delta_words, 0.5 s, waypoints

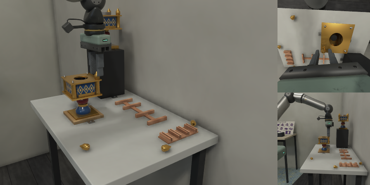R -138 191 775, 0 100 1, -67 0 74, 30. Base. Camera 357, 0 32 95, 100 -1 0

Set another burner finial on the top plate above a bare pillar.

R left 1 up 20 near 28 tipnear 3 ccw 16 tipright 1 B500500500
